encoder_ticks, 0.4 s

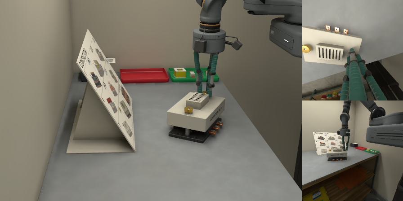R joints 13 -53 35 135 -3 12 13, 422 137 952, 0 0 -100, 39 -92 0, 23. Torso joints 877. Base. Camera 722 1446 1427, -9 -93 -36, -100 9 1
2196,1449,2443,3579,2013,2189,2200,23,877,0,0,2048

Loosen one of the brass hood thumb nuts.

2240,1389,2449,3550,2005,2215,1576,16,877,0,0,2048
